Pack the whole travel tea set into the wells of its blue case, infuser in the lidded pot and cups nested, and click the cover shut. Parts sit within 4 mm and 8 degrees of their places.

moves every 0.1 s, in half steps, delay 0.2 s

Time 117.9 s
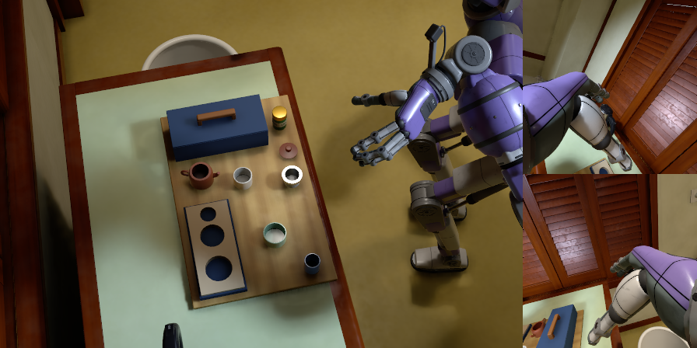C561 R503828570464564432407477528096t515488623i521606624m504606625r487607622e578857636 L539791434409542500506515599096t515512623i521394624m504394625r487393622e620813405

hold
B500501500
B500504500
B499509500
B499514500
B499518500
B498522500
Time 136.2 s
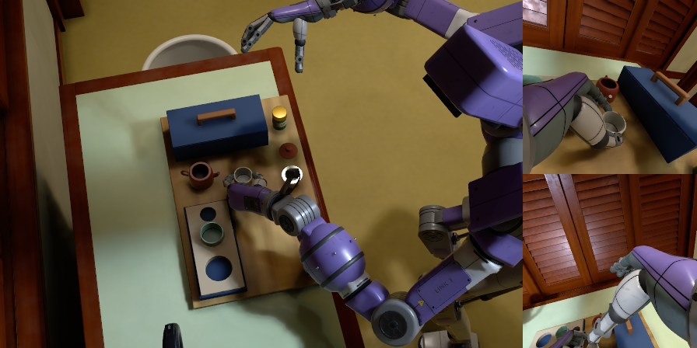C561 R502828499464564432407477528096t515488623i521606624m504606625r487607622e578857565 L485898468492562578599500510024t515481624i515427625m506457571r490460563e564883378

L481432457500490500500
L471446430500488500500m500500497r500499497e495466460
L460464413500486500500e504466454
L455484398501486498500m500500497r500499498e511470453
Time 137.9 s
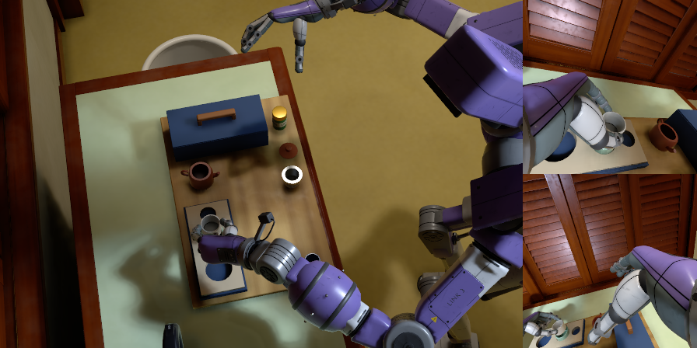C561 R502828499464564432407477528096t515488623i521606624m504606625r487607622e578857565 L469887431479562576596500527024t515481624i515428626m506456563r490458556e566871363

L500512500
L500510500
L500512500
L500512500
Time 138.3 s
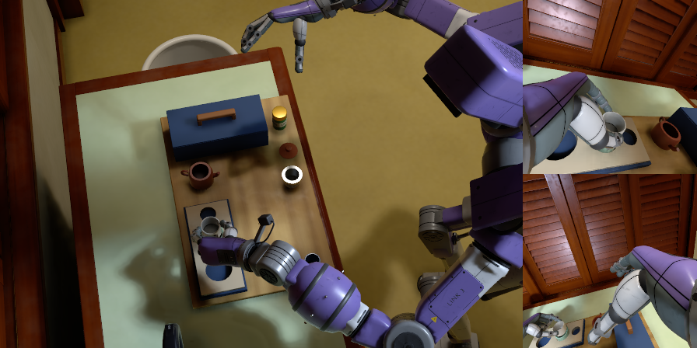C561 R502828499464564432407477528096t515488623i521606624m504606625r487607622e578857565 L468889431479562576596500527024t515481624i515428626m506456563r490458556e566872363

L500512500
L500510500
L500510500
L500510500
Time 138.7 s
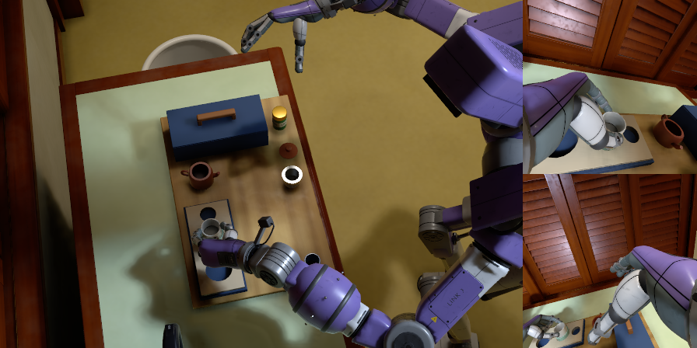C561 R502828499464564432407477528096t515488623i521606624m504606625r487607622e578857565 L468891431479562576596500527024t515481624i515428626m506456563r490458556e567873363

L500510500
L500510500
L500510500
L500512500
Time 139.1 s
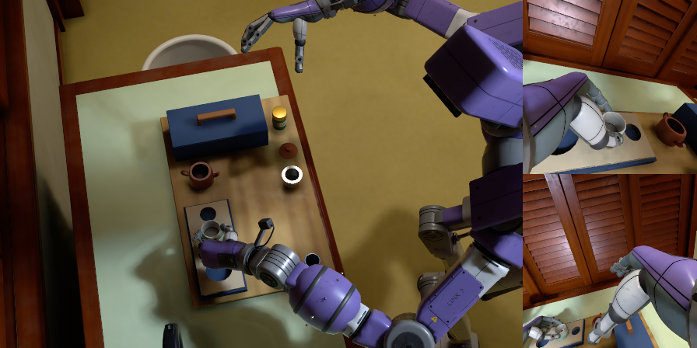C561 R502828499464564432407477528096t515488623i521606624m504606625r487607622e578857565 L468893431479562576596500527024t515481624i515428626m506456563r490458556e567874364

L500512500
hold
hold
hold
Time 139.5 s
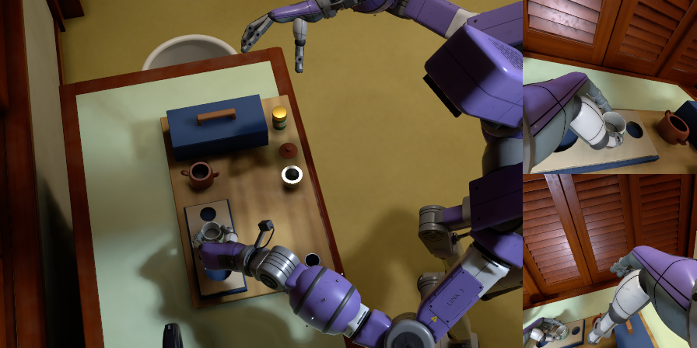C561 R502828499464564432407477528096t515488623i521606624m504606625r487607622e578857565 L468895431479561576596500527024t515481624i515428626m506456563r490458556e567875364

Lt501494499i501506499
L500500500t499500500i499500500
Lt500501500i500499500
Lt500501500i500498500
Lt500502500i500498500
L500496500t500503500i500497500
L499480506t500506500i500492500m500501504r500501504
L499464518500496500500t500502500i500496500m500500506r500501505
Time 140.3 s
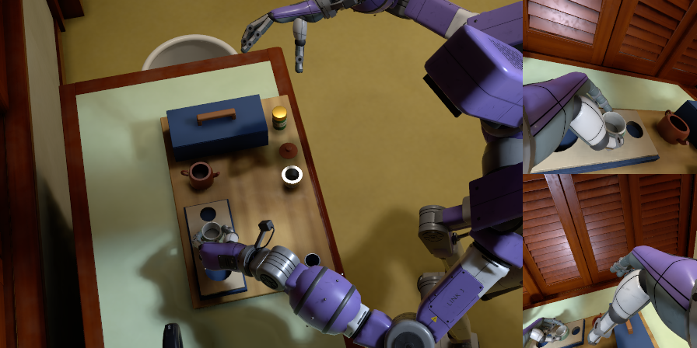C561 R502828499464564432407477528096t515488623i521606624m504606625r487607622e578857565 L468896431479562576596500527028t515483624i515426626m506456563r490458556e567875364

L501464547497478498500t500505500i500493500m500501507r500502506
L501474574493456496500t500509500i500491500m500500506r500501505
L500484592491442495500m500500505r500501505e462544610
L499488598493434496500e453534637
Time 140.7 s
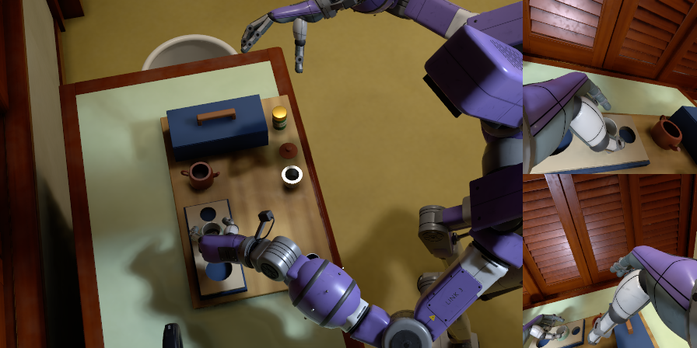C561 R502828499464564432407477528096t515488623i521606624m504606625r487607622e578857565 L468890435475563574595500533034t515487624i515420626m506456569r490459561e566875367

L498494600493434496500m500500502e453518653
L499496598493438496500e458500661
L501496586495456497500m500500501e471488631
L502498568497476498500
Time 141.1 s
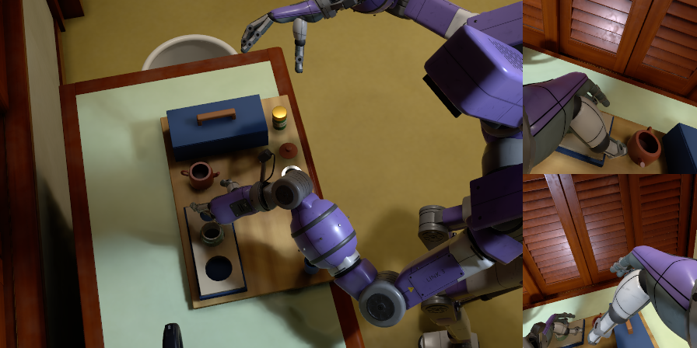C561 R502828499464564432407477528096t515488623i521606624m504606625r487607622e578857565 L467888453450567554572499569047t515496625i515411626m506456573r490460565e557882392

L500500537498490499500
L499500513
hold
hold
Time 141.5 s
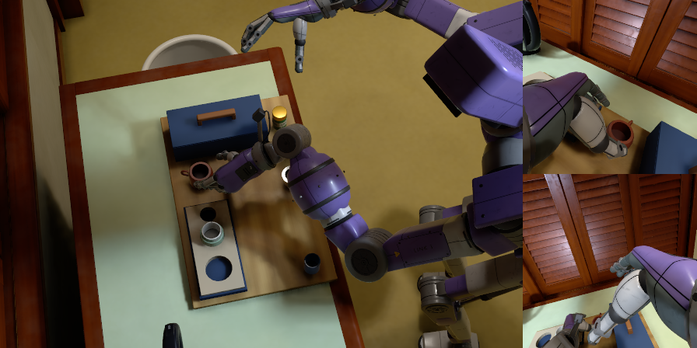C561 R502828499464564432407477528096t515488623i521606624m504606625r487607622e578857565 L466888467440569541556500583048t515496624i515411626m506457574r490460566e553880412

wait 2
L495512504
L488524509
L483534513
L483536513
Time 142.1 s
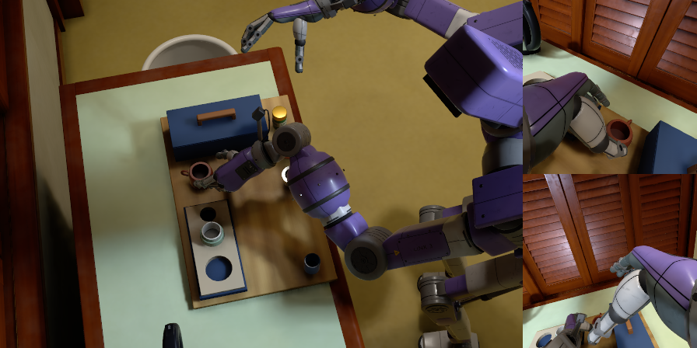C561 R502828499464564432407477528096t515488623i521606624m504606625r487607622e578857565 L466888467440569541556500583048t515496624i515411626m506456574r490460566e553880412

L484536512
L487530511t500498500i500501500
L493518505t500496500i500503500
L497506501t500496500
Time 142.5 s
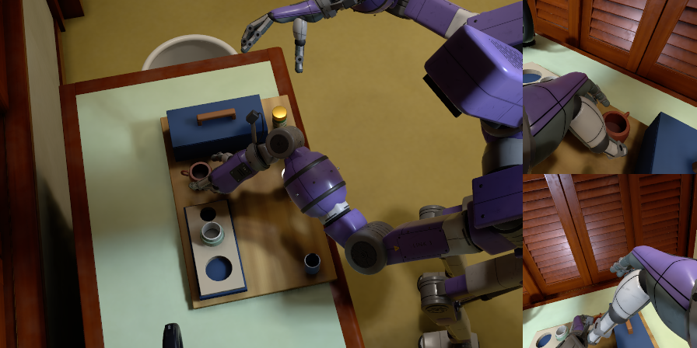C561 R502828499464564432407477528096t515488623i521606624m504606625r487607622e578857565 L463896470441569541556500583048t515496624i515411626m506456574r490460566e554881416

Lt500496500i500503500
Lt500496500i500503500
Lt500496500i500503500
Lt500496500i500503500
Lt500496500i500504500
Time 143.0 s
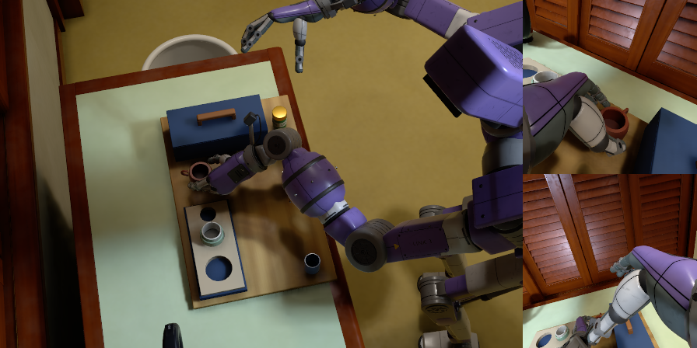C561 R502828499464564432407477528096t515488623i521606624m504606625r487607622e578857565 L462898470440569541556500583039t515490624i515416626m506456574r490460566e554881417

hold
Lt500497500i500504500
Lt500499500i500502500
Lt501494499i501506499m500500498r500500499
Lt501490499i501510499m500500497r500500497
Lt501489499i501510499m500500497
L500496500t501487499i501512499m500500497r500500497
L501480498m500500497r500500497
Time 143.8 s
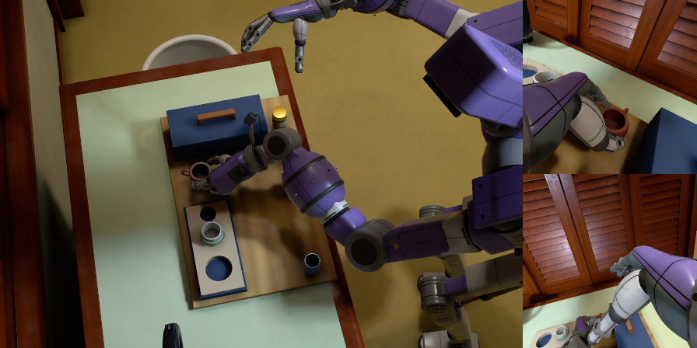C561 R502828499464564432407477528096t515488623i521606624m504606625r487607622e578857565 L462898470440569541556500583034t515487624i515420625m506456572r490460564e554881417

L501458494500504500500m500500497e487486486
L502436473500522500500m500500497r500500497e485486445
L504428449498542499500e491490403
L507440419500556500500m500500497r500499497e505492367
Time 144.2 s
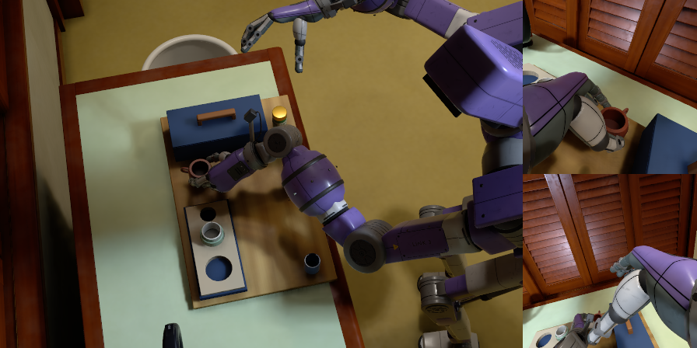C561 R502828499464564432407477528096t515488623i521606624m504606625r487607622e578857565 L462892470441569542558500582033t515486624i515420625m506456569r490460560e553880416

L512460403500564500500e520488350
L514482392500568500500m500500497r500499498e532478348
L515492391500568500500
L514498388501568498500m500499498r500499499
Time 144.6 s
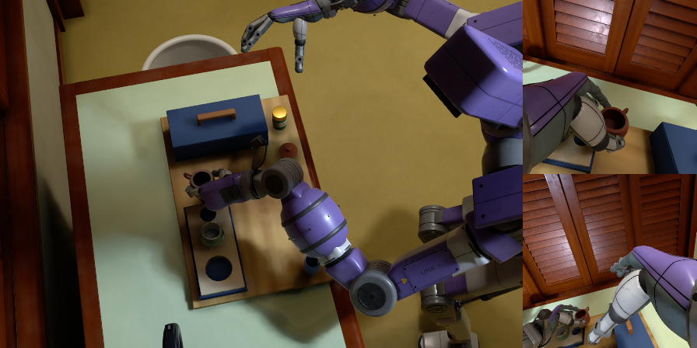C561 R502828499464564432407477528096t515488623i521606624m504606625r487607622e578857565 L465882454462570561585500553033t515486624i515420626m506456565r490459557e553877392

L512500391501566498500
L510500390502566501500
L509504392502566501500
L509514401502558501500
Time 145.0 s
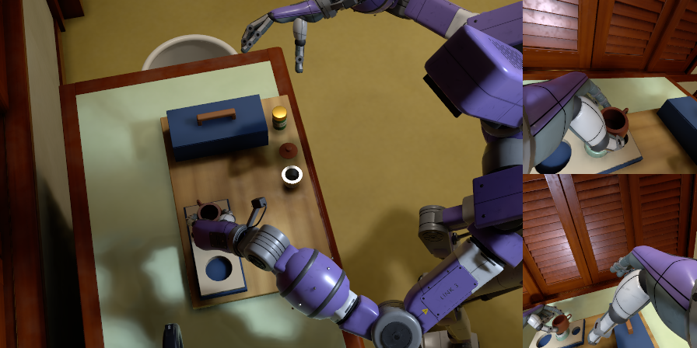C561 R502828499464564432407477528096t515488623i521606624m504606625r487607622e578857565 L469882433494570571600499509033t515486624i515420626m506455563r490458556e560870368

L509528420502548501500
L508540449502530501500
L505540475
L504528493
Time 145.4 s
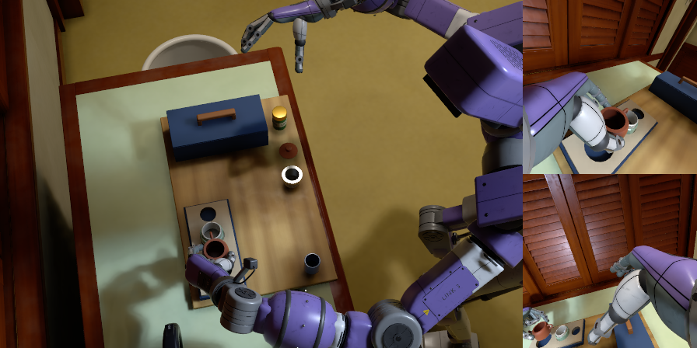C561 R502828499464564432407477528096t515488623i521606624m504606625r487607622e578857565 L472886414520569569596500472033t515486624i515420626m506455563r490458556e558864367

hold
hold
L498500499
hold
hold
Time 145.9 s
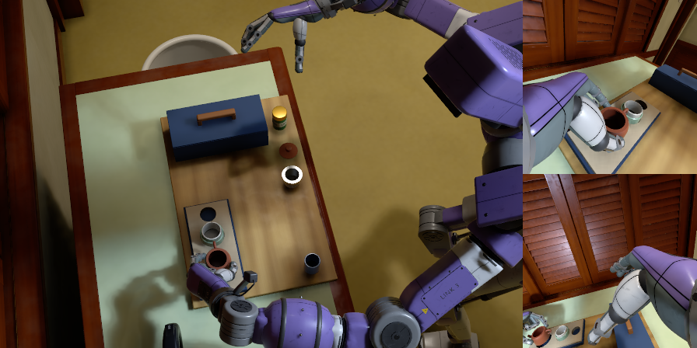C561 R502828499464564432407477528096t515488623i521606624m504606625r487607622e578857565 L472891412522569569595500469033t515486624i515420626m506455563r490458556e558865368

hold
L500504500
L500510500
L500512500
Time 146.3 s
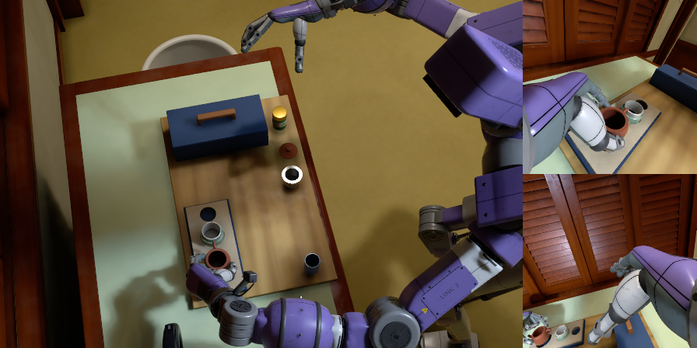C561 R502828499464564432407477528096t515488623i521606624m504606625r487607622e578857565 L472891412522570569595500469033t515486624i515420626m506455563r490458556e558865368

L500510500
L500510500
L500512500
L500512500
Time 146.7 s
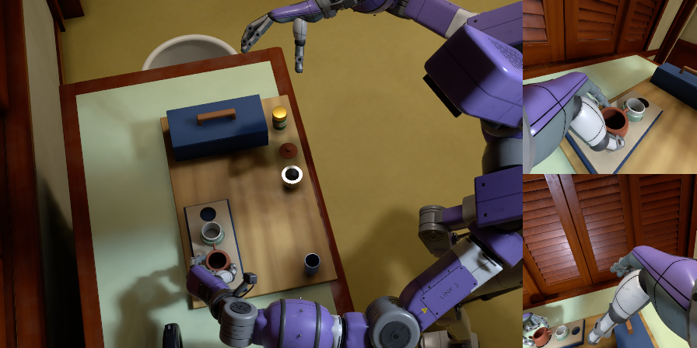C561 R502828499464564432407477528096t515488623i521606624m504606625r487607622e578857565 L472893412522569569595500470033t515486624i515420626m506455563r490458556e558866369

L500512500
L500512500
L500510500
L500506500
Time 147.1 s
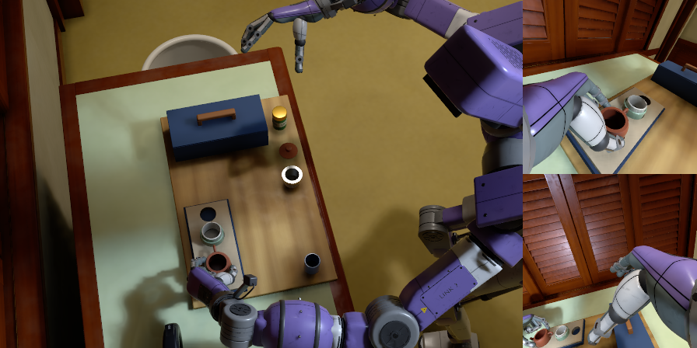C561 R502828499464564432407477528096t515488623i521606624m504606625r487607622e578857565 L472895412522569569595500470033t515486624i515420626m506455563r490458556e558867369

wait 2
Lt500494500i500506500
Lt499500500i499500500
Lt500501500i500499500
L500500500t500502500i500499500
Lt500502500i501498500
L500496500t500503500i500497500
L502480501t500505500i500495500m500501504r500501504
L506462506t500503500i500498500m500500506r500501505
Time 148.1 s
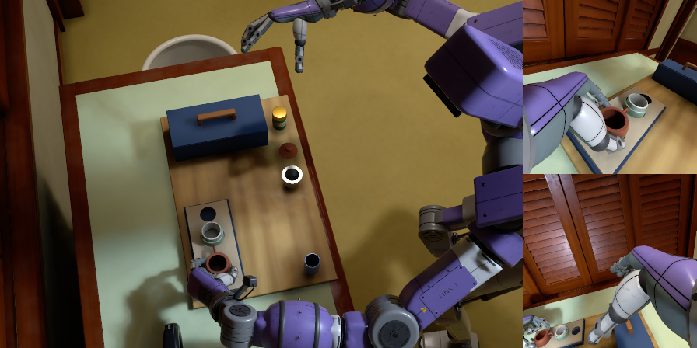C561 R502828499464564432407477528096t515488623i521606624m504606625r487607622e578857565 L472896412522570569595500470037t515488625i515418626m506455563r490458556e558867370

L526452531501498498500t500501500m500500506r500502506
L548456560504498498500i500501500m500500506r500501506
L568468583505498499500m500501505
L574482591507498500500m500501504r500500503e542520467
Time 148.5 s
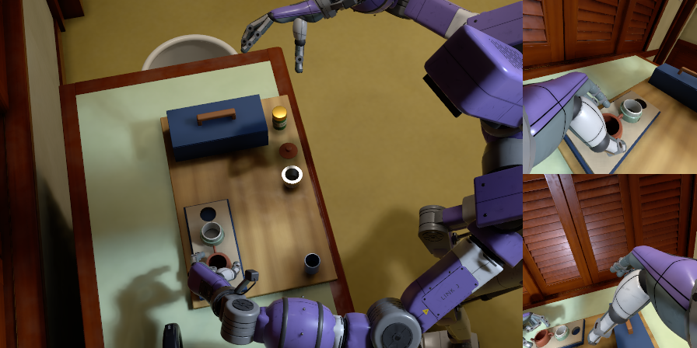C561 R502828499464564432407477528096t515488623i521606624m504606625r487607622e578857565 L474890414522569569595500470042t515492625i515414626m506456568r490459561e559867367

L577492595507496500500
L577496595508496498500
L579500599508496498500
L579504596506498497500
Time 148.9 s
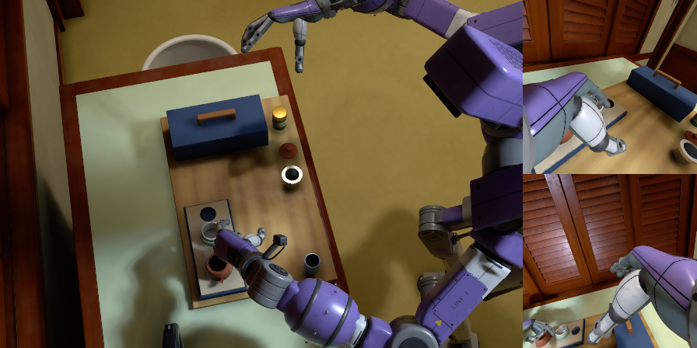C561 R502828499464564432407477528096t515488623i521606624m504606625r487607622e578857565 L488886432520567571596500472041t515491625i515415626m506457574r490460566e568871360

L575508594506498497500
L567510585506498497500
L551518564505498499500
L535520543
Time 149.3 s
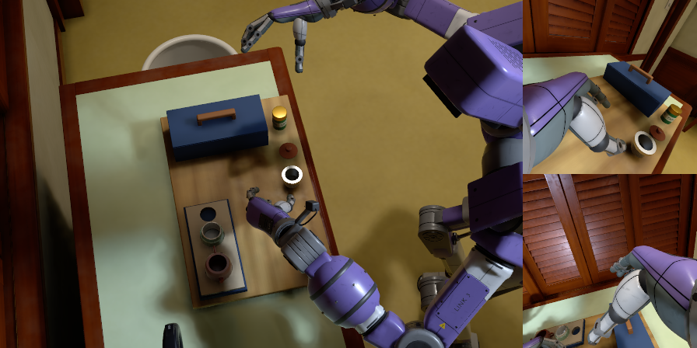C561 R502828499464564432407477528096t515488623i521606624m504606625r487607622e578857565 L504886452520563575597500475041t515491625i515415626m506457574r490460566e572875360

L516514521
hold
hold
hold
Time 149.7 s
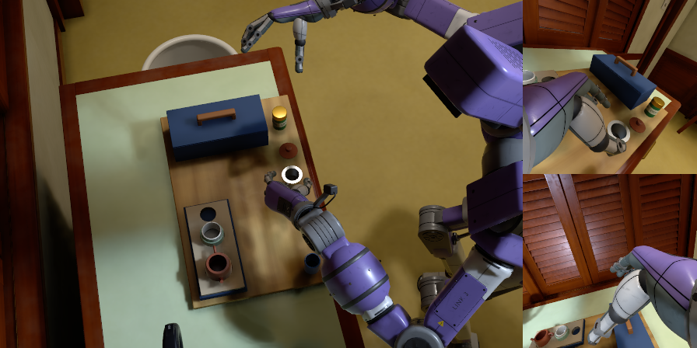C561 R502828499464564432407477528096t515488623i521606624m504606625r487607622e578857565 L511889462519561577597500476041t515491625i515415626m506457574r490460566e573880364

hold
L500500500e494480487
Le486460476
Le484452472
Le483454477
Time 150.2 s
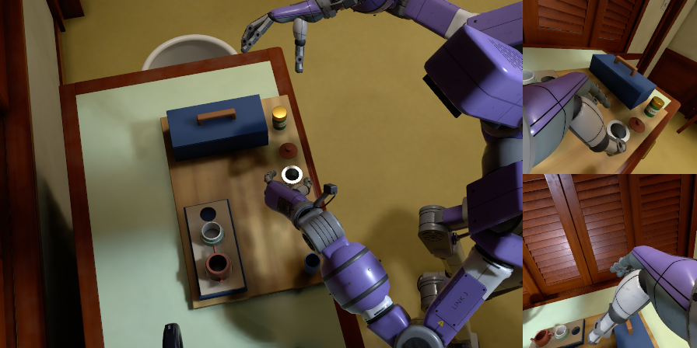C561 R502828499464564432407477528096t515488623i521606624m504606625r487607622e578857565 L511889462519561576597500476041t515491625i515415626m506457574r490460566e573879363

Le484456479
hold
hold
L501502498
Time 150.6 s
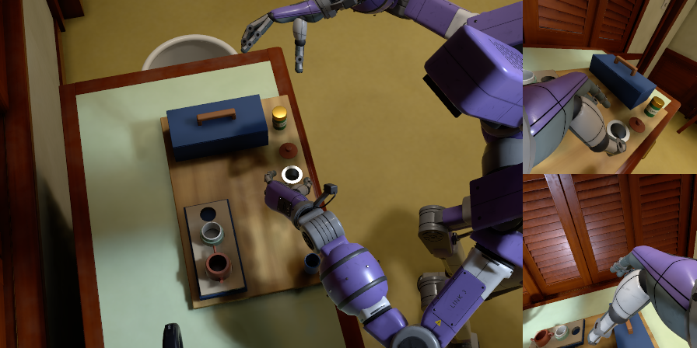C561 R502828499464564432407477528096t515488623i521606624m504606625r487607622e578857565 L511889462519562576597500476041t515491625i515415626m506457574r490460566e569870358

hold
hold
L502516513
L505532524
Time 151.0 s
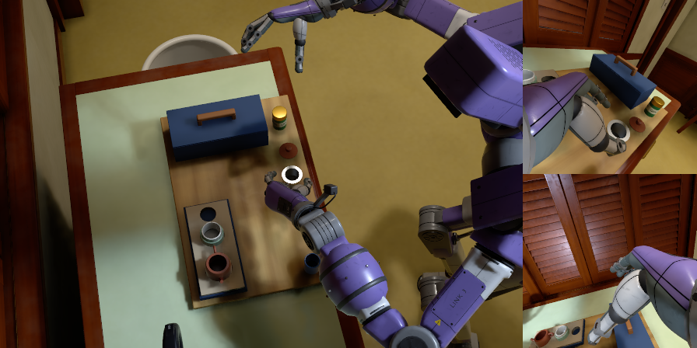C561 R502828499464564432407477528096t515488623i521606624m504606625r487607622e578857565 L511890462519561576597500476041t515491625i515415626m506457574r490460566e569869357

L508544530
L507538527t500498500i500502500
L505524519t500496500i500504500
L502510508
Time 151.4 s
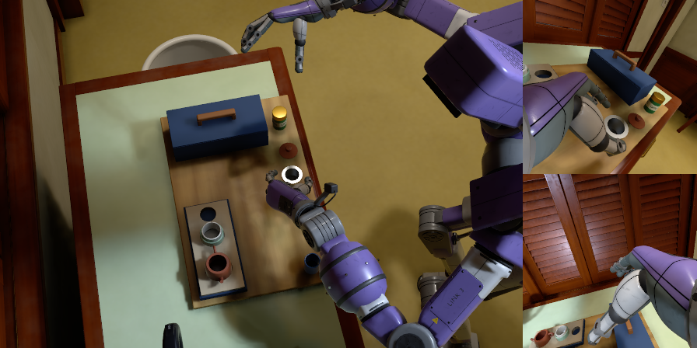C561 R502828499464564432407477528096t515488623i521606624m504606625r487607622e578857565 L512895465519562576597500475041t515491625i515415626m506457574r490460566e569872360

Lt500496500i500504500
Lt500497500i500504500
Lt500497500i500505500
Lt500497500i500505500
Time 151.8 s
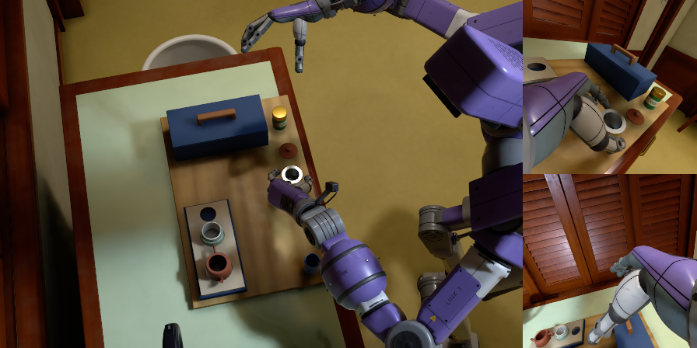C561 R502828499464564432407477528096t515488623i521606624m504606625r487607622e578857565 L513898468519561576597500476035t515488625i515419626m506457574r490460566e569875362

Lt500496500i500506500
Lt500496500i500506500
Lt500496500i500506500
Li500504499
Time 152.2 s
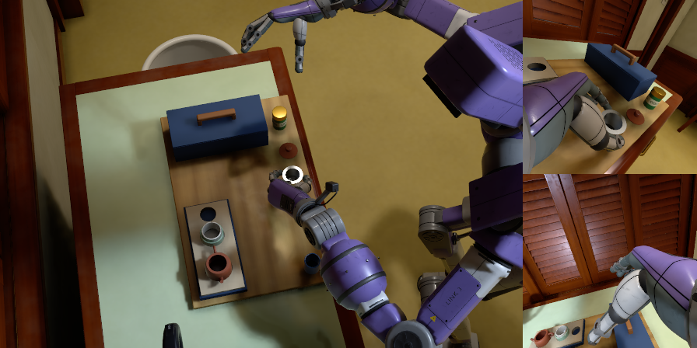C561 R502828499464564432407477528096t515488623i521606624m504606625r487607622e578857565 L513898468519561576597500476028t515484625i515425626m506457574r490460566e569875362

Lt501492499i501508498m500500498r500500498
Lt501488498i502512497m500500497r500500497
Li501511498m500500497
L500496500t501487498i501512498m500500497r500500497
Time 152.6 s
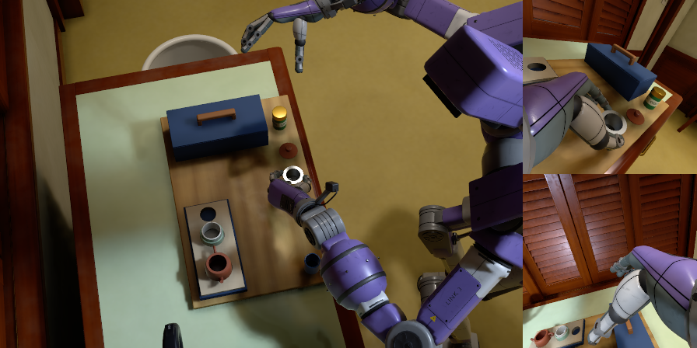C561 R502828499464564432407477528096t515488623i521606624m504606625r487607622e578857565 L513898468519562576597500476026t515483625i515427625m506457573r490460565e569875362

L498480499m500500497r500500497e493486496
L495460493500498500500m500500497
L482440476500490500500m500500497r500500497
L469432454500480500500
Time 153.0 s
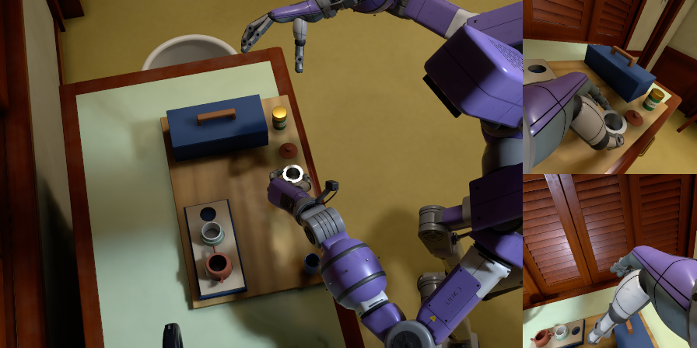C561 R502828499464564432407477528096t515488623i521606624m504606625r487607622e578857565 L513895468519561576597500476026t515483625i515427625m506457569r490460561e569874362

L454436432500470500500m500500497r500499497
L443454414500464500500
L437474406500462500500
L435486405500462500500t500488498m500499498r500499499e521480471
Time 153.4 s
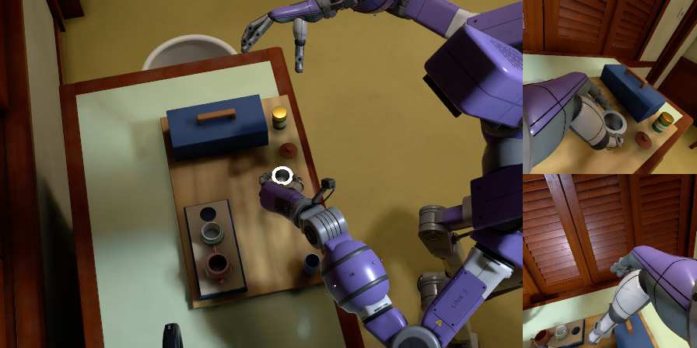C561 R502828499464564432407477528096t515488623i521606624m504606625r487607622e578857565 L505883457507562579600500491026t515483625i515427625m506457566r490459558e569869358

L433494404500462500500e519482474
L431498403500462500500
L433502404500464500500m500499499r500499499
L435504405500464500500
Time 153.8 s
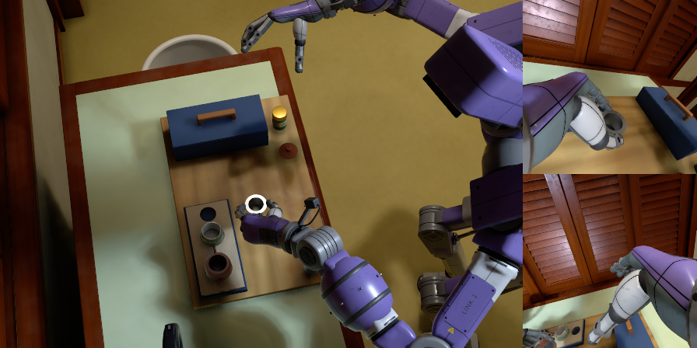C561 R502828499464564432407477528096t515488623i521606624m504606625r487607622e578857565 L491880437486561578598500518026t515482624i515427625m506456563r490458557e574864351

L441506415499468502500
L449508429499476502500
L461514448
L476518465500496500500
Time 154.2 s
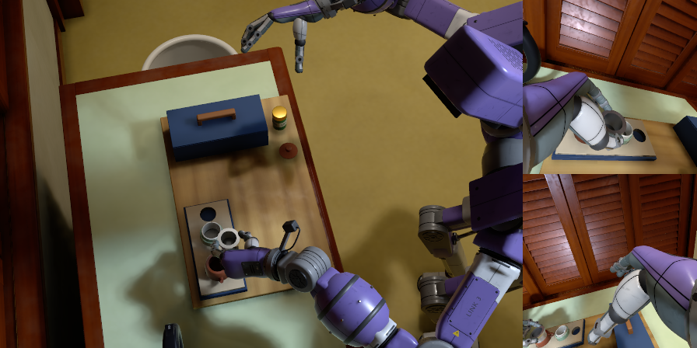C561 R502828499464564432407477528096t515488623i521606624m504606625r487607622e578857565 L477881418468561572591500540027t515482624i515427625m506455563r490457556e576864350

L489514482
L496506495
hold
hold
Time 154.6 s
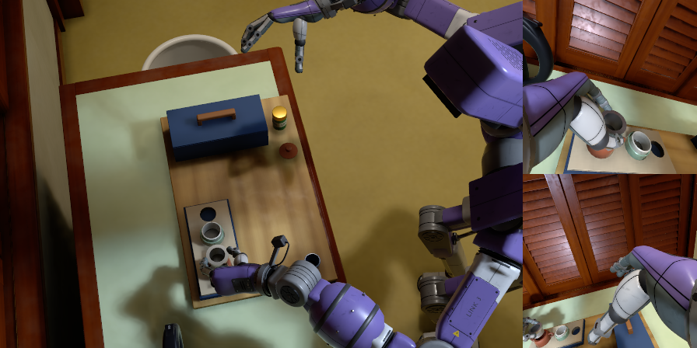C561 R502828499464564432407477528096t515488623i521606624m504606625r487607622e578857565 L473884412466561571590500543027t515482624i515427625m506455563r490457556e576864350

hold
L500504500
L498510499
L498512499
L500512500
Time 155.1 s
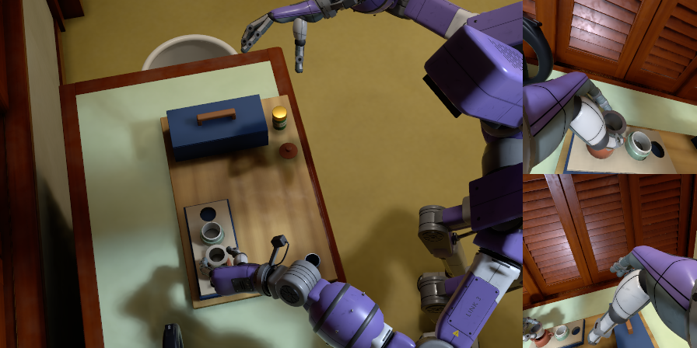C561 R502828499464564432407477528096t515488623i521606624m504606625r487607622e578857565 L473884412466561571590500543027t515482624i515427625m506455563r490457556e576864350

L500512500
L500512500e501498498
L500512500
L500510500
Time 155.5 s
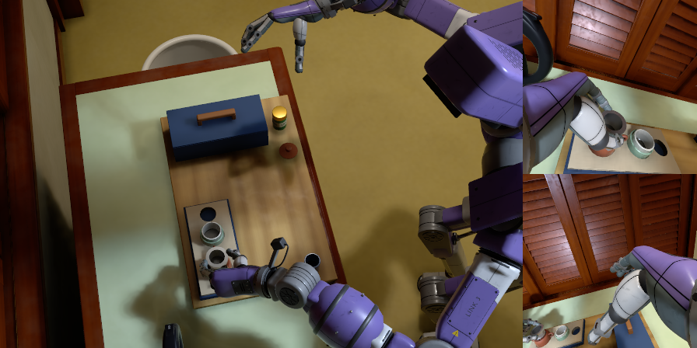C561 R502828499464564432407477528096t515488623i521606624m504606625r487607622e578857565 L472887412466561571590500543027t515482624i515427625m506455563r490457556e576865350

L500512500
L500512500
L500512500
L500512500
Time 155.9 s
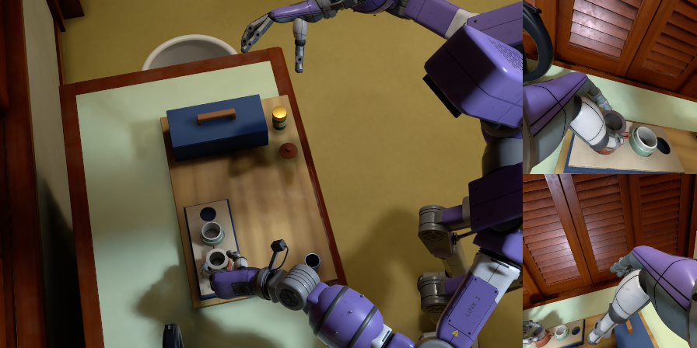C561 R502828499464564432407477528096t515488623i521606624m504606625r487607622e578857565 L472889412466561571590500543027t515482624i515427625m506455563r490457556e576866350

L500512500
L500512500
L500512500
L500510500
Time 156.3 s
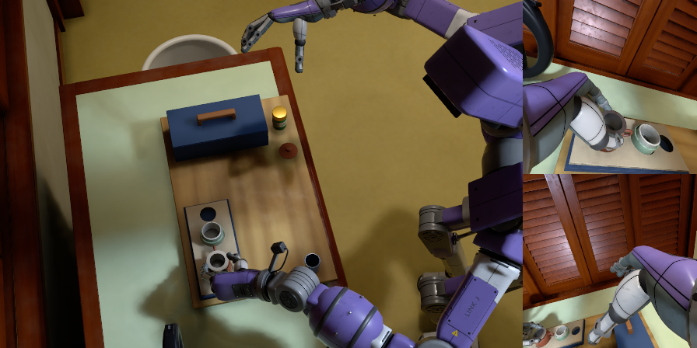C561 R502828499464564432407477528096t515488623i521606624m504606625r487607622e578857565 L472892412466561571590500543027t515482624i515427625m506455563r490457556e576867351

L500506500
hold
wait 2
Lt501491499i501509499
L500500500t500497500i500503500
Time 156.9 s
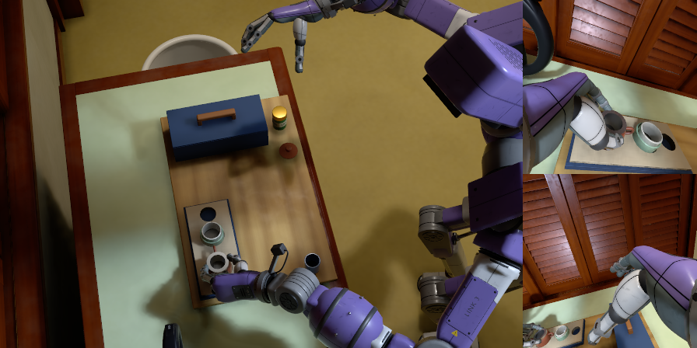C561 R502828499464564432407477528096t515488623i521606624m504606625r487607622e578857565 L472893412466561571590500543027t515482624i515427625m506455563r490457556e577867351

Lt500501500i500499500
Lt500501500i500499500
Lt500502500i500498500
L500496500t500502500i500498500
L504480505t500506500i500493500m500501502r500501502
L507462516t500496500i500504500m500502512r500503510
L522456545500508500500t500489500i500506500r500502510
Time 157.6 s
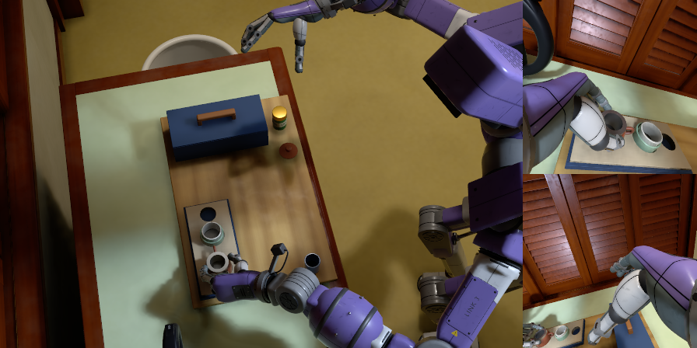C561 R502828499464564432407477528096t515488623i521606624m504606625r487607622e578857565 L473893412466561571590500543031t515485625i515424626m506455563r490457556e577867351

L540462579500520500500t500487500i500511500
L552476602500528500500t500495499i500505499m500499502e485498510
L554486610500534500500t501492498i501510498m500499498r500500499
L556494611500536500500t500501500i500502500m500499500r500500501
